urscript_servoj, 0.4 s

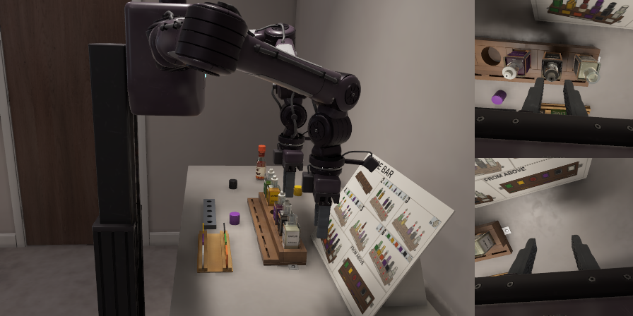R joints 106 78 -123 113 -73 -4 -48, 387 -375 1058, 0 0 -100, -15 -99 0, 50. L joints 94 -9 -111 88 -68 4 7, 369 -107 1037, 0 0 -100, 0 -100 0, 28. Torso joints 916. Base. Camera 152 -1168 1432, 7 96 -27, 100 -6 3
servoj([1.8587, 1.3588, -2.1527, 1.9661, -1.2716, -0.0622, -0.8408]) # right
rq_move(138) # right
servoj([1.6323, -0.1538, -1.9459, 1.5382, -1.1838, 0.0702, 0.1243]) # left
rq_move(189) # left
set_torso([0.916])
set_base([0.000, 0.000, 0.0000])

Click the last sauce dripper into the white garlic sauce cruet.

servoj([1.8595, 1.3611, -2.1527, 1.9693, -1.2726, -0.0635, -0.8398]) # right
servoj([1.6324, -0.1531, -1.9454, 1.5412, -1.1839, 0.0685, 0.1263]) # left
set_base([-0.001, -0.032, -0.1380])
